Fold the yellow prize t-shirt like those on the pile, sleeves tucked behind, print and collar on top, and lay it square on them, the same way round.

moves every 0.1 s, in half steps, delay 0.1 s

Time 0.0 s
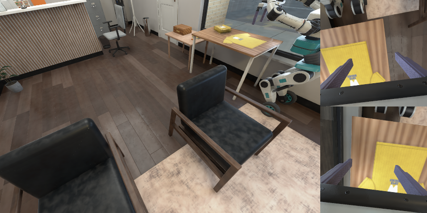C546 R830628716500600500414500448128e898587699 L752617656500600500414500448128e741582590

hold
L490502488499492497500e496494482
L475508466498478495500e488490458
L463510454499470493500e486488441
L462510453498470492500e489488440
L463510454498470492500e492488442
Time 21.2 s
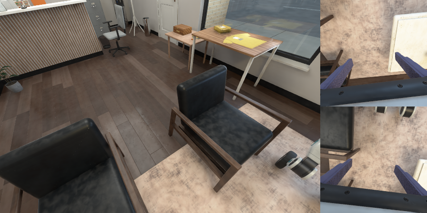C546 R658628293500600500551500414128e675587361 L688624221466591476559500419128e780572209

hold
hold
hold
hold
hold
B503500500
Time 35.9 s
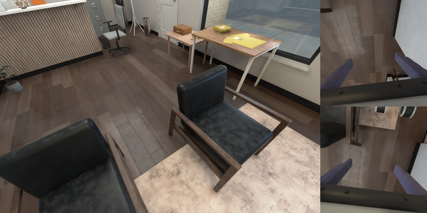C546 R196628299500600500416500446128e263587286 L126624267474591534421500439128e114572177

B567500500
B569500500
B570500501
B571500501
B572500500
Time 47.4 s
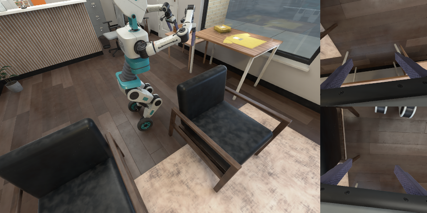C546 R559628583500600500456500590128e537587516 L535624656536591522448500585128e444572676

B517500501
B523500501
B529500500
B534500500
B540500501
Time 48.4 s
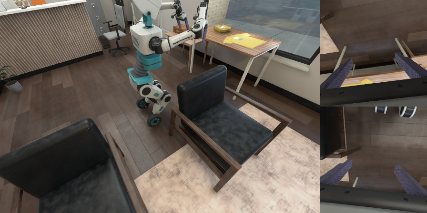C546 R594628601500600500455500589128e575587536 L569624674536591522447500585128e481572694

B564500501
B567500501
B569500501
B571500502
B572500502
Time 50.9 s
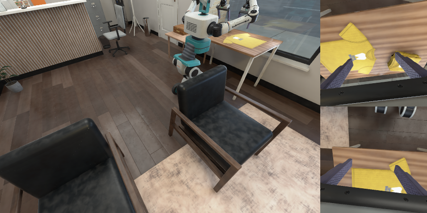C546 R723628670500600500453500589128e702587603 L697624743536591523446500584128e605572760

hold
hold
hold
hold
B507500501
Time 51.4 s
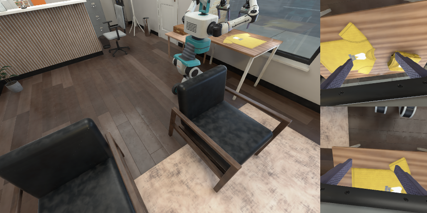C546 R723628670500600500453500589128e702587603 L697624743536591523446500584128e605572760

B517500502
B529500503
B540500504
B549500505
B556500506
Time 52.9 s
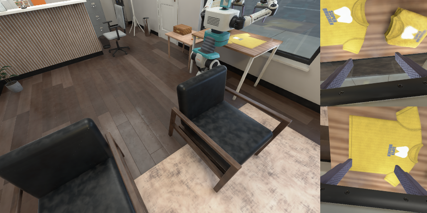C546 R787628715500600500449500586128e770587647 L757624787534591525441500581128e665572798

hold
hold
hold
hold
hold
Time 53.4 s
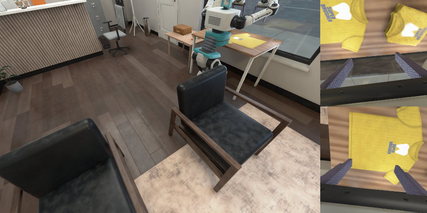C546 R788628716500600500448500586128e771587648 L758624787534591525441500581128e666572799

hold
hold
R504508497500506500500 L501508498497494501500
R507514495500512500494e501498489 L502516496497488501494
R511520492500516500500e501496485 L502522496496486500500
R512520490500516500491e501496485 L502522496495484502491
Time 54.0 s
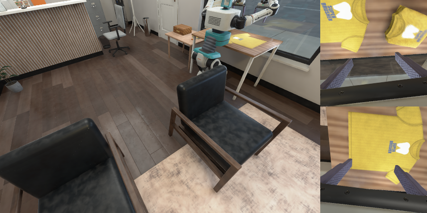C546 R789630716500600500452500588128e772587647 L758626787533591525437501578128e667572799

R512522490500518500500e501496485 L502524496495482502500
R513524489500520500496e500496482 L503526495495480502494
R513526489500522500500e501498485 L503528495493480501500
R515528488500524500495 L503530495493478501496
R515528488500524500500 L504532493493476501500
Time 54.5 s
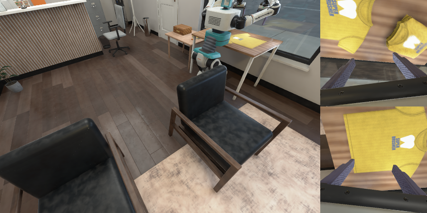C546 R793637712500600500472500596110e772587642 L759634786527593525423505564110e672574797

R516532486500524500495 L502534492492476502495
R516532486500526500500 L504534493492476502500
R516532486500528500495 L504536493491474500495
R518532487502528501500 L502538492491474500500
R519534485500528500495 L504536493492474502494
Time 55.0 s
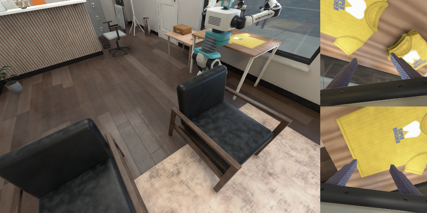C546 R798646709500600500496500600100e774591638 L760643784520595524410508543100e677578796

R519536485500528500500 L505536491492472502500
R519536485500528500495 L505538491490472502495
R519536485500528500500 L503538490490472502500
R519534485501528498494 L504538493491472500495
R520536483500530500500 L505538491491472500500
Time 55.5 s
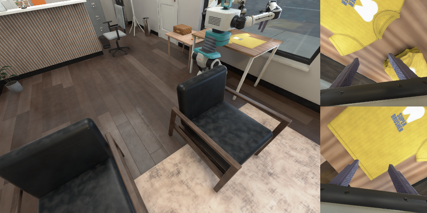C546 R803655705500600500523500597084e775595635 L761654781512597520402508517084e683583794

R519536485500530500495 L505538491492472502495
R519534485500528500500 L505538491492474502500
R517534484500528500495 L505536491490474502495
R516534486501528498500 L505536491491474500500
R518534487500526500496 L505536491493474501495
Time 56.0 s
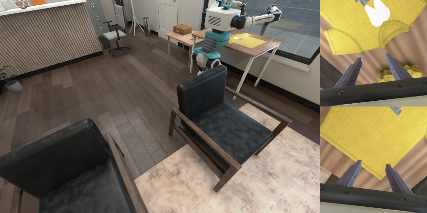C546 R808665700500600500549500587074e775600633 L762664779506599513401507490074e687589792

R518532487500526500500 L504534493493474501500
R516530486500526500495 L504532493492476502496
R514530487500524500500 L503530490493476501500e510512494
R515528488500522500497 L505530491493478501496
R515526488501522498500 L506528494493480501500
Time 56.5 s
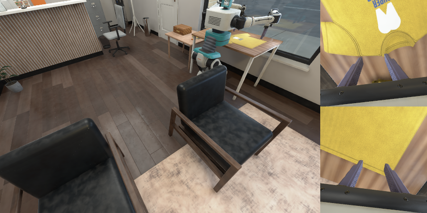C546 R812674697500600500569500573062e775603632 L763673777502600507406504466061e690593790

R515526490501522498497 L504528493493480501497
R512524490500520500500 L504526493493482501500
R512520490500516500497 L503522495496482500500
R511518492500514500500 L503520495496484500500
R508516493500514500500 L502516496496488500500
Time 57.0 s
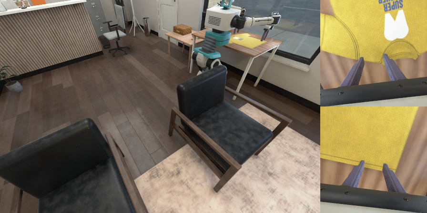C546 R816680694500600500581500559056e775606631 L764680775500600502414501449058e692598790

R504510497500508500500 L501510498497494501500
L500504500500498500497
hold
hold
hold
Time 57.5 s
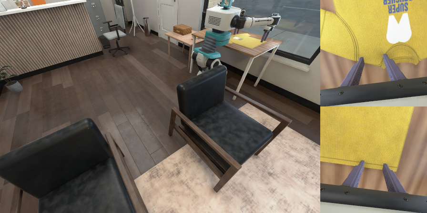C546 R817682693500600500584500554056e775607631 L764682775500600500416500446058e692599790

hold
hold
hold
R500504500 L500504500
R500508500 L500508500
R500510500 L500510500
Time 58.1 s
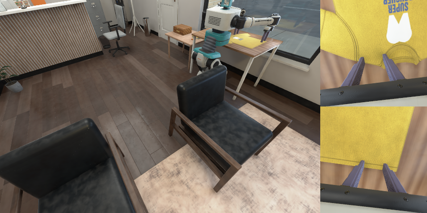C546 R817683693500600500584500554056e775607631 L764683775500600500416500446055e692599790

R500512500 L500512500
R500514500 L500512500
R500514500 L500512500
R500510500 L500510500
R500508500 L500508500
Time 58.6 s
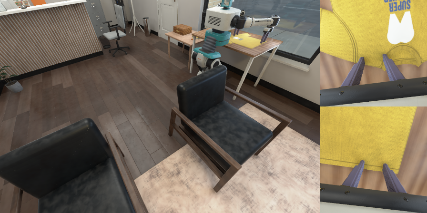C546 R817686693500600500584500554056e775608631 L764686775500600500416500446055e693601790

L500506500
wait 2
R500504500500500500494 L500504500500500500495
hold
L500504500500500500495
hold
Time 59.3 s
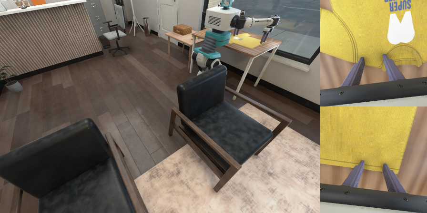C546 R817686693500600500584500554055e775609631 L764686775500600500416500446054e693601789

hold
L500506500500500500497
hold
hold
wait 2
R501506498500500500493 L500504500500500500496
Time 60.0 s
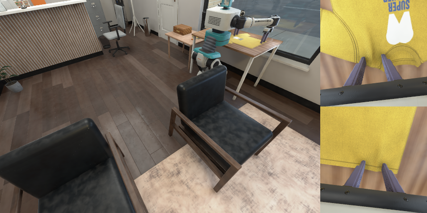C546 R817686693500600500584500554050e775609631 L764686775500600500416500446048e693601789

hold
hold
hold
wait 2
R500504500500500500494 L500504500500500500494
hold
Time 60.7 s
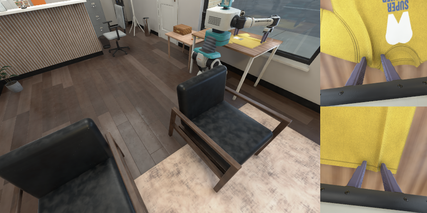C546 R817686693500600500584500554037e775609631 L764686775500600500416500446044e693601789

hold
hold
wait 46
R501506498500500500494 L500506500500500500493
hold
hold
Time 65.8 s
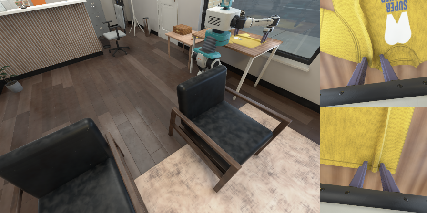C546 R817686693500600500584499554031e775609631 L764686774500600500416500446038e693601789

L500504500500500500504
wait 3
L500506500500500500497
hold
hold
L500504500502500501509
hold
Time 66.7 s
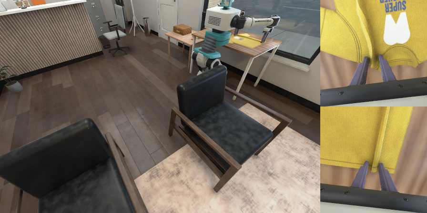C546 R817686693500600500584499554032e775609631 L764686774500600500416500446032e693601790

L500506500500500500500
hold
hold
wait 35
R500504500499500502493 L500504500500500500494
hold
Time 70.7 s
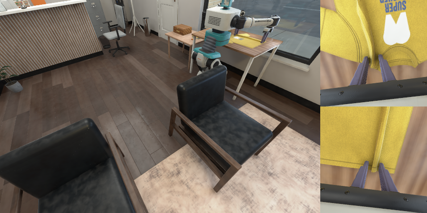C546 R817686693500600500584500554032e775609631 L764686774500600500416500446031e693601789

R500506500500500500500
R500506500500500500504
hold
hold
R501504498500500500493 L499506502499500502494
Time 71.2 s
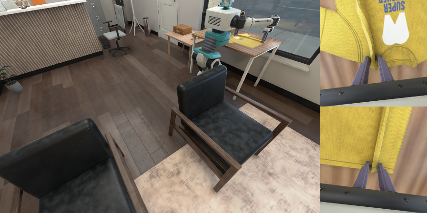C546 R817686693500600500584500554025e775609632 L764686774500600500416500446025e693601789

hold
hold
R500506500500500500504
hold
hold
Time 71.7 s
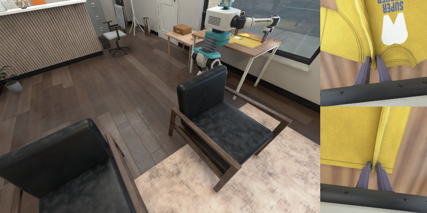C546 R817686693500600501584500554019e775609631 L764686774500600500416500446019e693601789

R501504498500500500494 L500504500502500501493
hold
R500506500500500500493 L499504502500500500500
R498506499500500500504 L499504502500500500504
hold
hold
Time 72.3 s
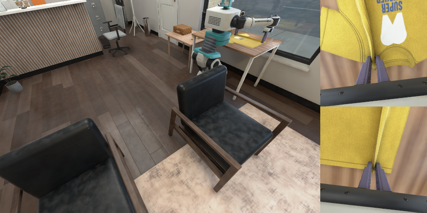C546 R817686693501600501584499555013e775609631 L764686775500600500416500446012e693601789

R501504498499500502495 L500506500500500500496
hold
hold
R500506500498502499504
hold
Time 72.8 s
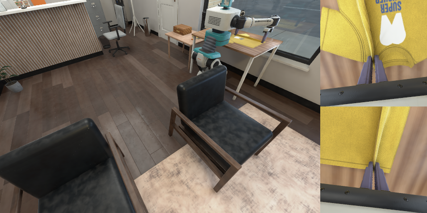C546 R817686693500600501584500555007e775609631 L764686775500600500416500446007e693601789

R500504500500500500500
hold
R501506498500500500495 L500504500500500500495
hold
hold
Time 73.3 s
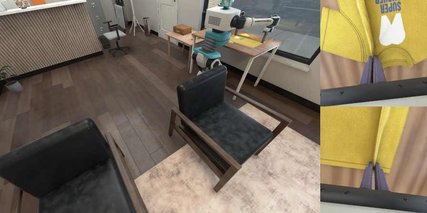C546 R817686693501600500584499554007e775609631 L764686775500600500416500446004e693601789

hold
hold
hold
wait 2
R500502500 L500502500
R500490500e501482503 L500490500e501484498
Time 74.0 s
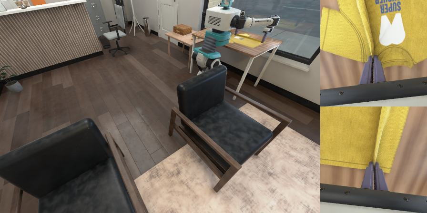C546 R817686693501600500584499554005e775609631 L764686775500600500416500446004e693601789

R500472500e499466502 L498472499e500468500
R500454500e500456500 L498456499e500456500
R499452497e500456500 L500452500e500456500
R500456500e500458500 L500454500e500458500
R500464500e499464502 L499462502e500462500
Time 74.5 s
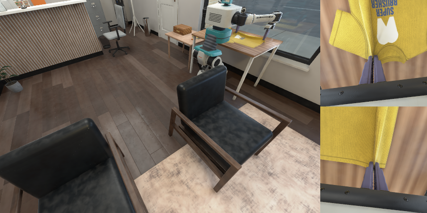C546 R817675693501600500584499554005e775598631 L764675774500600500416500446004e693590789

R500468500e499468502 L500468500e500468500
R500468500e499468502 L500468500e503468499
R500464500e499466502 L500466500e500466500
R500466500e499466502 L500468500e500466500
R500468500e499466502 L500466500e500466500
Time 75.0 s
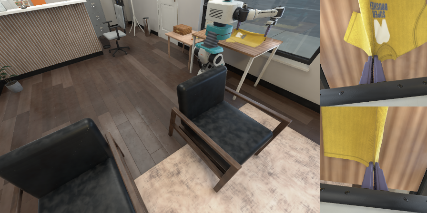C546 R817666693501600500584499554005e775588631 L764666775500600500416500446004e693581789

R500472500e499468502 L500470500e500468500
R500480500e499474502 L500482500e503476499
hold
hold
hold
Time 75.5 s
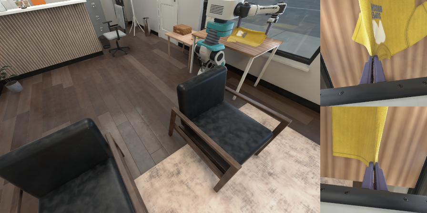C546 R817662693500600500584500554005e775583631 L764662774500600500416500446004e693576789

hold
hold
hold
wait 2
R504488505501500498500 L504486505502500496500
R509476509503500495500 L509474509503500495500
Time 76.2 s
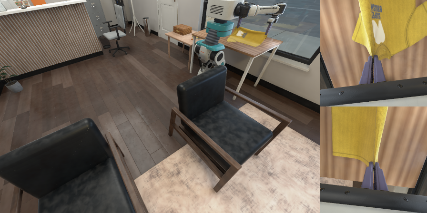C546 R817661694501600500584499554005e775583631 L765661775501600501416501446004e692575790

R510468512504500493500 L510466512504500493500
R511464513506500492500 L510464515506500492500
R513458514506500492500 L512460515506500492500
R513456514506500489500 L515456515506500489500
R514454516506500489500 L516454517507500488500
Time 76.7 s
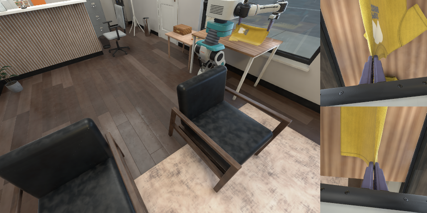C546 R821650697509599506584489554005e775579629 L768650779509599505416510446004e690570791

R516450517506500489500 L517450520508500489500
R517448518507500488500 L515448519507500490500
R518446521509500487500 L517446520507500488500
R518446521509500487500 L518444521507500486500
R517444518507500488500 L517444518509500487500
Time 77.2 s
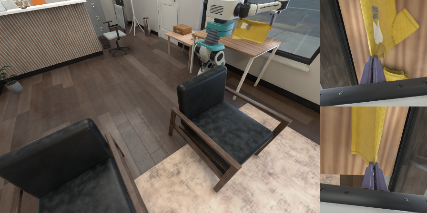C546 R825636703520597513582476553005e775573629 L773636784520597512418524447004e686563793

R517444520507500486500 L519442519509500487500
R518442521507500486500 L518442521507500488500
R519444519509500487500 L517444520507500488500
R517446518508500489500 L517446520509498487500
R517446518507500488500 L517448518509500487500e488474496
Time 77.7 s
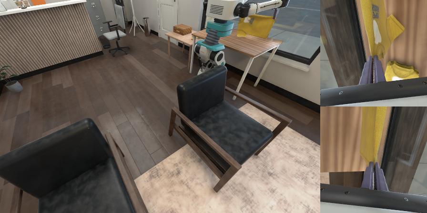C546 R830622707531593519578464551005e774569629 L777622789531593519422536449004e683557793

R517446520507500488500e494474506 L516448517507500488500
R515450519507500488500 L515450519506500489500
R515454515507500488500 L513452518506500489500
R513460514507500490500 L512458515507500490500
R511462513507500490500 L513462514507500490500
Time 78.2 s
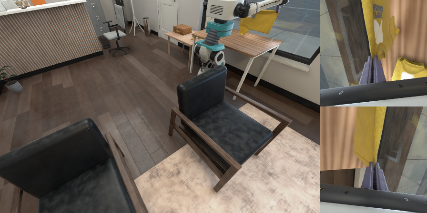C546 R834607713541588525574452548005e773563630 L781607794541588525426548452004e680551793

R511464513505500491500 L512466511505500491500
R509470509504500493500 L509470509504500493500
R506484506 L505482507
hold
hold
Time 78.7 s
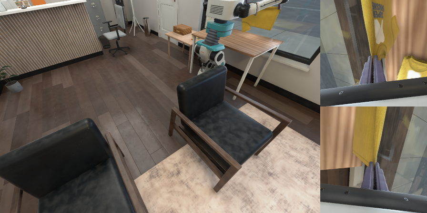C546 R836601715545585528571447546005e773561631 L783601796545585527429553454004e679549792

hold
hold
hold
hold
L498500499
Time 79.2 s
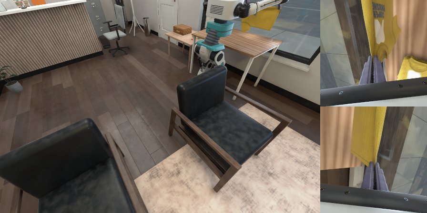C546 R836601715545585528571447546005e773561631 L783601796545585527429553454004e679550792

hold
hold
hold
L500500500
hold
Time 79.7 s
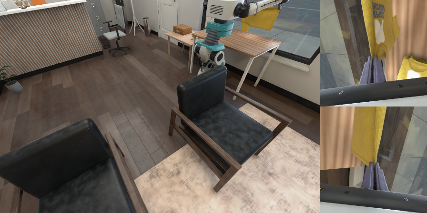C546 R836601715545585528571447546005e773561631 L783601796545585527429553454004e679549792

hold
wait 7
R489506494 L489506494
R477512488 L479514489
R473516483 L472516485
R471518482 L471518482
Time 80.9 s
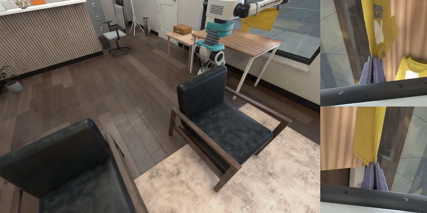C546 R833603713545585528571447546005e773562628 L780603794545585527429553454004e677549794

R471522482 L470520484
R471524482 L469522481
R469524481 L469524481
R467526480 L467526480
R467528480 L466528482
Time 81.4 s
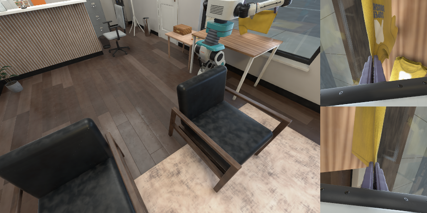C546 R824610708545585528571447546005e772565618 L771610789545585528429553454004e670550798

R465530481 L466530482e481498510
R465532481 L466532480e482498509
R466534480 L464534479e485502508
R466536480499500502500 L465536481
R464536479 L465536481499500502500
